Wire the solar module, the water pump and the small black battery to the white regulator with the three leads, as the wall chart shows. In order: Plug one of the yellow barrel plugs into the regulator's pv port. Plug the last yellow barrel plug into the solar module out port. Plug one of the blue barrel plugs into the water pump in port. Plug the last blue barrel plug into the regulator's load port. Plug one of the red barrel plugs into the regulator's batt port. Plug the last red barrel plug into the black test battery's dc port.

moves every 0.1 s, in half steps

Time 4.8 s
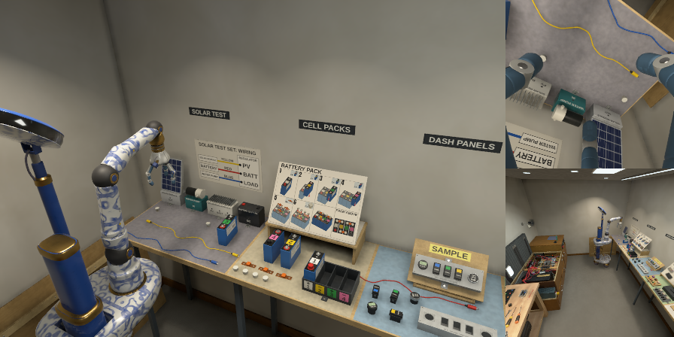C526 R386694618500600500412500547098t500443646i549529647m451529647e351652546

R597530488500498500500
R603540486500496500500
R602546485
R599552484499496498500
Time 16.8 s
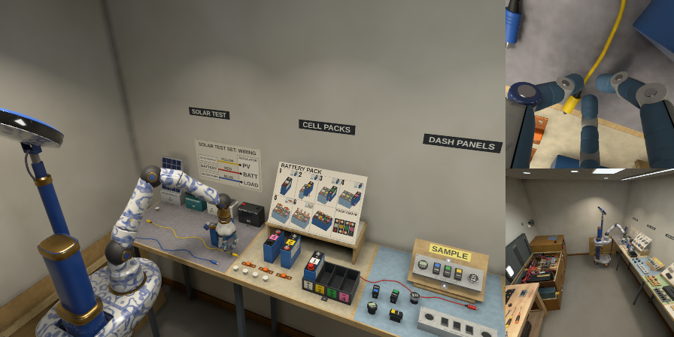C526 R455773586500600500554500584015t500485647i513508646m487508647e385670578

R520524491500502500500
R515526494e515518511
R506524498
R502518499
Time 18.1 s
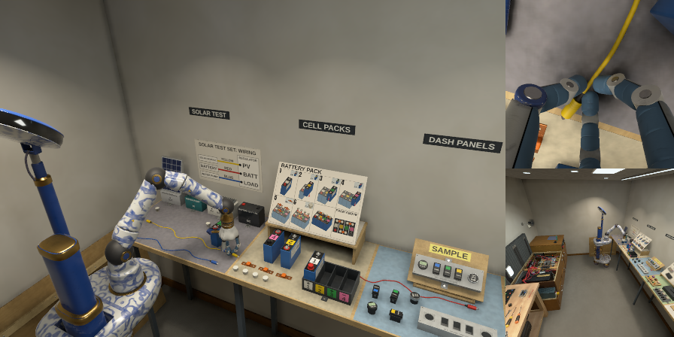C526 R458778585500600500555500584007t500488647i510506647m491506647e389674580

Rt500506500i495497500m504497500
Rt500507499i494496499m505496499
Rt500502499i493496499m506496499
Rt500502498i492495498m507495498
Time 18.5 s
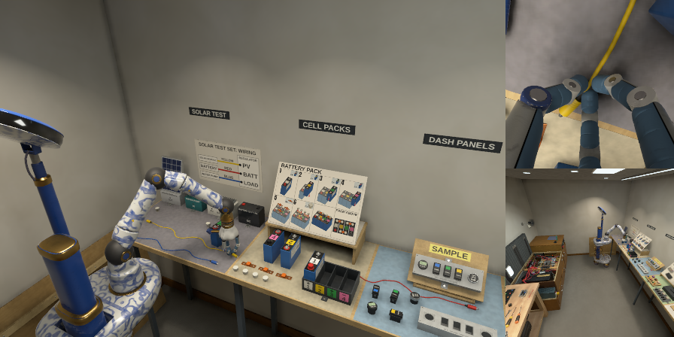C526 R458778585500600500555500584005t500489649i509505649m491505649e388674580

R500510500t500506497i495497497m505497497
Rt500511496i491495495m509496495
Rt500514494i488493492m512493492
R500504500t500514493i487492491m514492491
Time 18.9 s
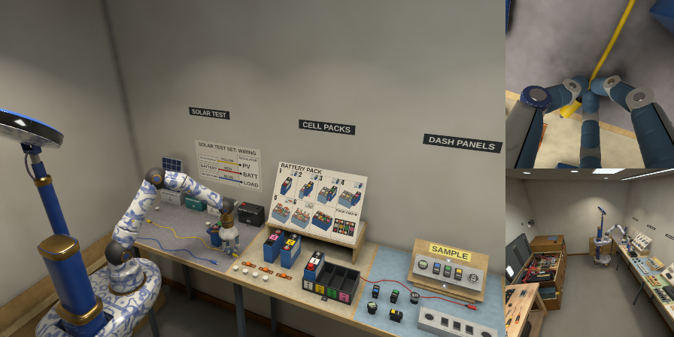C526 R458778585500600500555500584002t500490648i507505648m493505648e389674580

R500498500
R500488500
R500478500m512491492
R500470500
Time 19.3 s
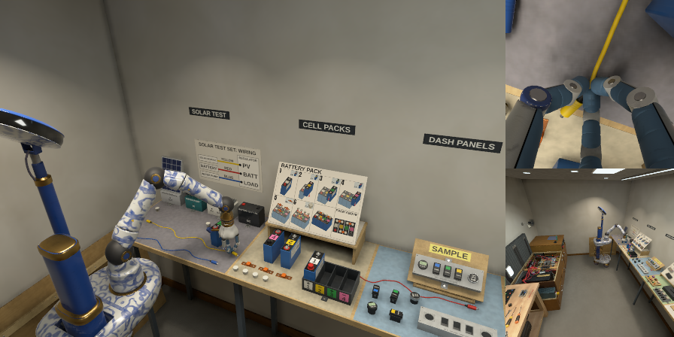C526 R458775585500600500555500584001t500491648i507506648m495505647e388673579

R500466500
R500472500
R501484502
hold
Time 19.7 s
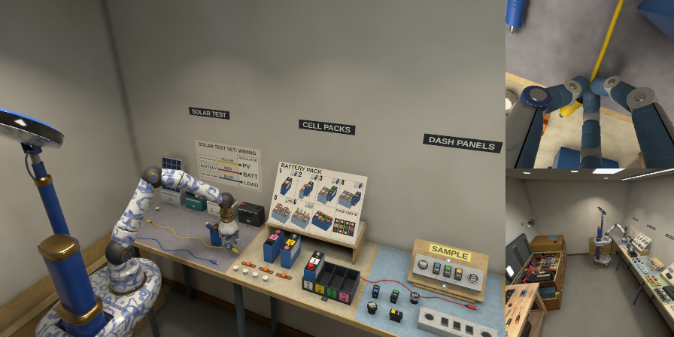C526 R458770585500600500555500584001t500491648i507506648m495505647e386671578

hold
hold
R497472500500498500500
R494444502500494500500
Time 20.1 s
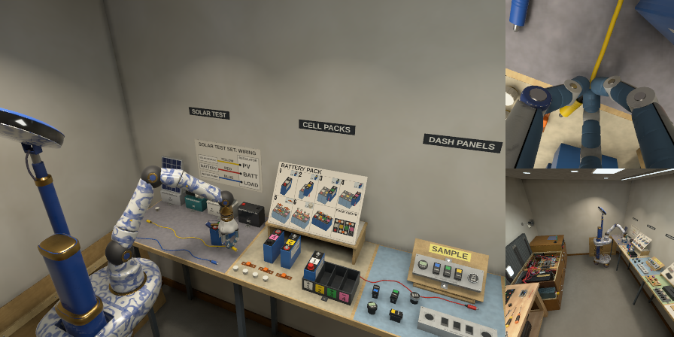C526 R458767585500600500554500584001t500491648i507506648m495505647e385670577

R486426505500482500500
R479422508500470500500
R468428510500462500500
R460440513500460500500
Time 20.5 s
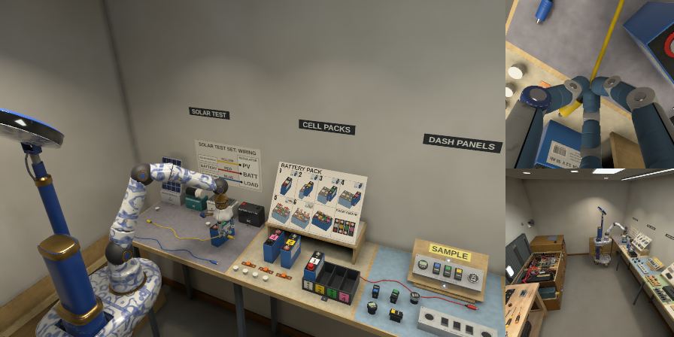C526 R452752587500600500534500594001t500491648i507506647m495505647e378664571

R455456519498462501500
R453466523498462501500
R451474525500462500500
R450480526500462500500
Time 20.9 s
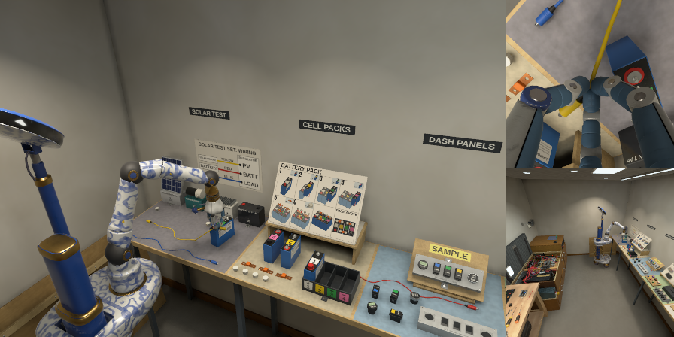C526 R443745591501600500507500600001t500491648i507506647m495505647e370659565

R451488527500462500500
R453492531500462503500
R455496534500462503500
R458498534500462500500
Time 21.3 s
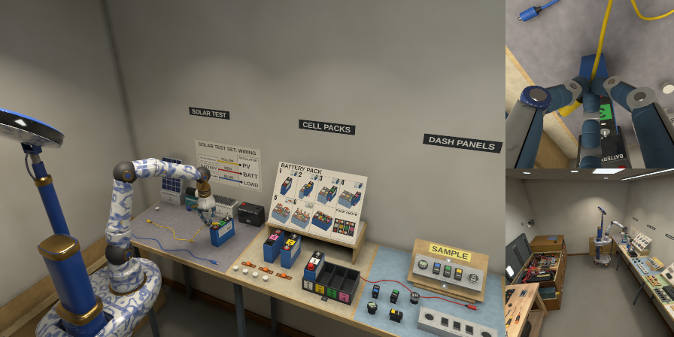C526 R433743598501600500480501598001t500491648i507506647m495505647e365657561

R460498538500462500500
R462498539500462500500
R466502541501460502500
R468502545501462502500
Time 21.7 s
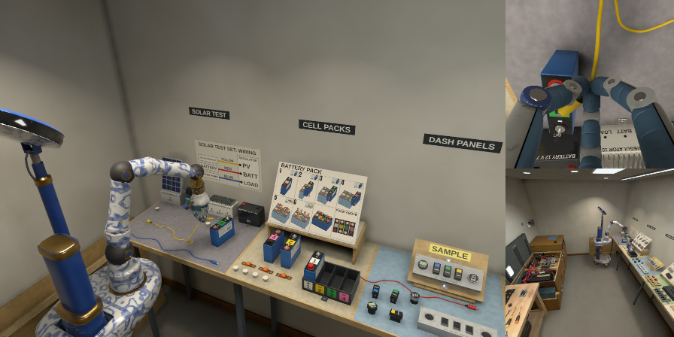C526 R425743606501600500453500588001t500491648i507506647m495505647e362656560

R472502547501462502500
R474502550500462500500
R476504553502462499500
R479506554502462499500
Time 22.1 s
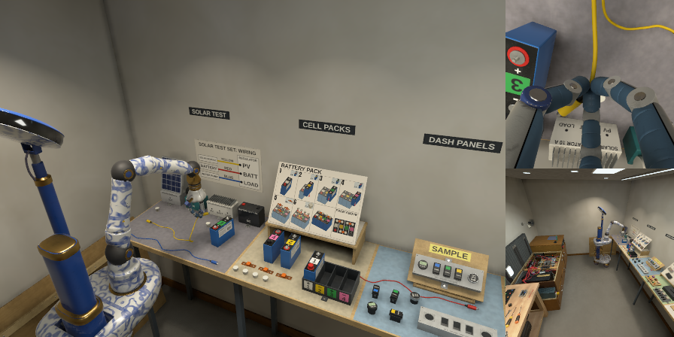C526 R420744617501600500431501572001t500491647i507506647m495505647e362657564

R483510556503462500500e501510533
R485514559501462502500
R488518562500462500500
R492524565502462499500
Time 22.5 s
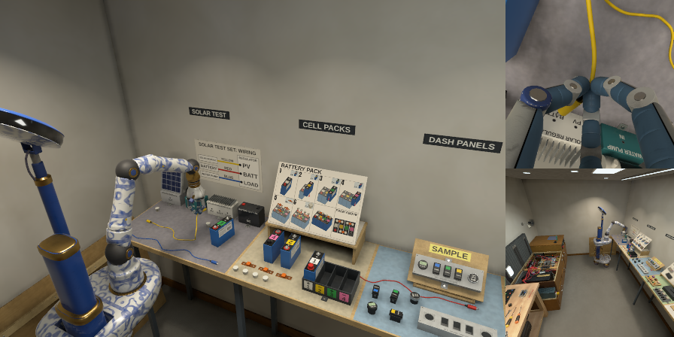C526 R417747629501600500414500550001t500491647i507506647m495505647e363660572

R495534569502460499500
R502546572502464499500
R508562570500476500500
R512572565
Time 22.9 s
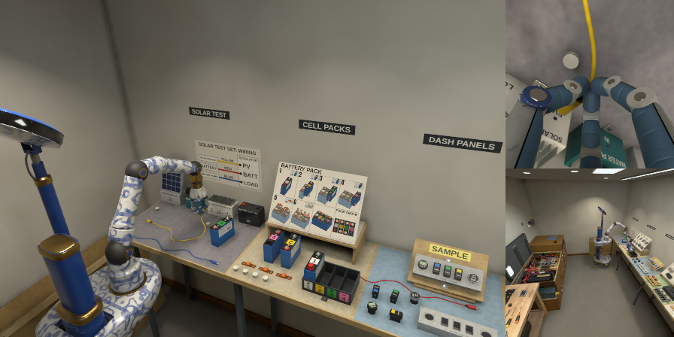C526 R417758644501600500405500531001t500491647i507506647m495505647e368667583

R514564551503498500500
R511550534
R508528514
R505514507
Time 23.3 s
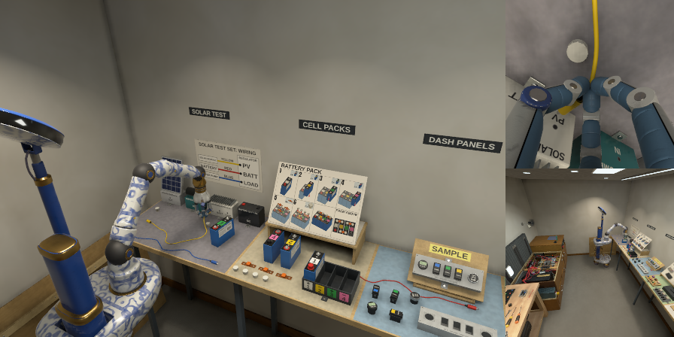C526 R419767650500600501405500530001t500491647i507506647m495505647e372673591

hold
hold
hold
hold
R500500510502496499500
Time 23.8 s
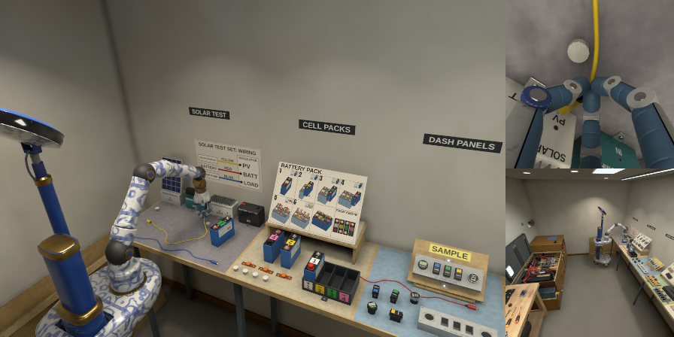C526 R420767651501600502405500530001t500491647i507506647m495505647e372674591

R499502520503494498500
R501502526503492498500
R503502525505492497500
R504504519503492498500
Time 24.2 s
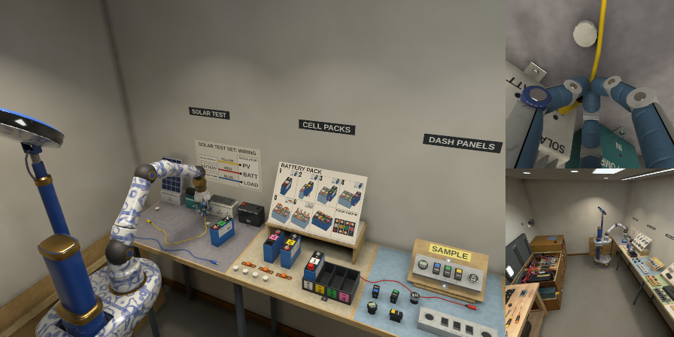C526 R420768656502600504403501525001t500491647i507506647m495505647e372675593

R503504515503494498500
R502504510
R501504509
R500504507
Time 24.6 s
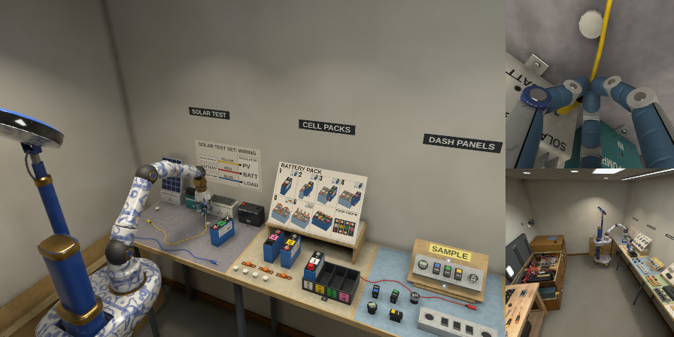C526 R420769658503600505403502523001t500491647i507506647m495505647e373677594

R500504507
R499504506
R502504506
R503502508
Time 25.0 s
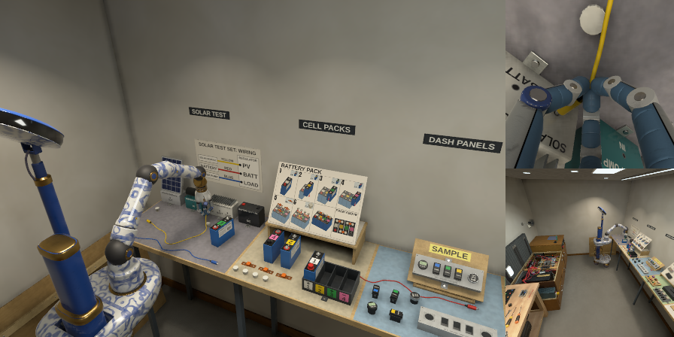C526 R420770659503600505403502523001t500491647i507506647m495505647e373678595

R503500508
R502500506t500512494
hold
hold
hold
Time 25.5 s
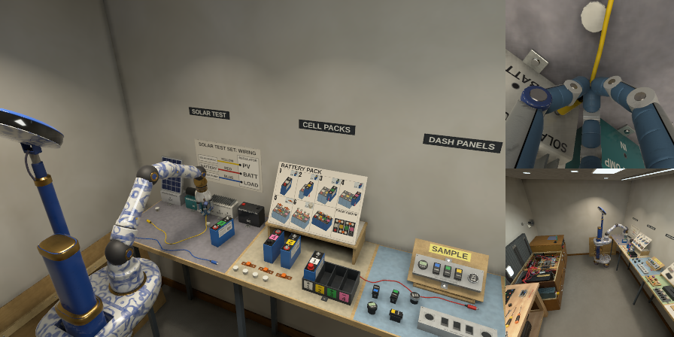C526 R420770660503600505403502523000t500491647i507506647m496505647e374678596

R504496502
R506494501
R508496504
R509498509
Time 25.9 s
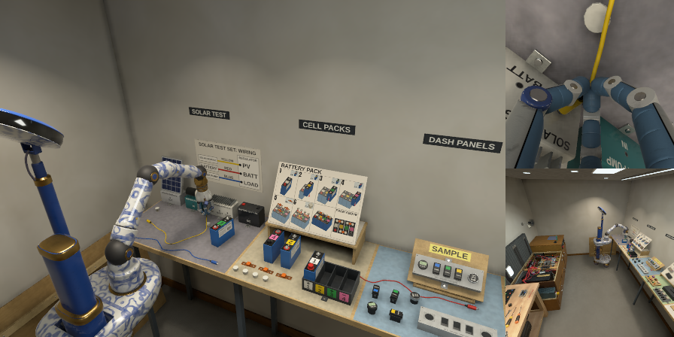C526 R421769660503600505403501523000t500491647i507506647m496505647e374678596

R508500514
R509500516
hold
hold
